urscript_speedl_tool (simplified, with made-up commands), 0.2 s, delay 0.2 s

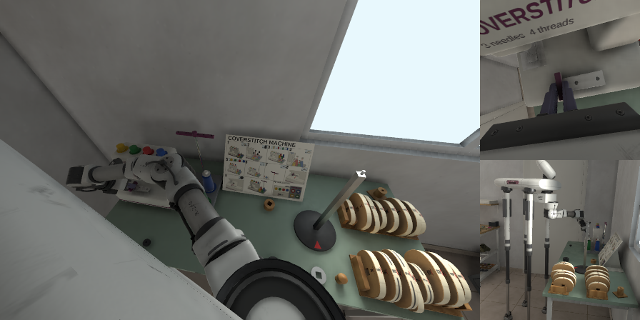R -508 616 433, 7 88 46, 98 1 -18, 11. Base. Head 29 46. Camera 1480, 0 72 70, 100 0 0

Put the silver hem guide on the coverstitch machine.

speedl(in_tool([-0.018, 0.000, 0.034, 0.00, 0.00, 0.00]), a=5)
rq_move(255)
set_base([0.000, 0.000, 0.00])
set_head([0.00, 0.00])
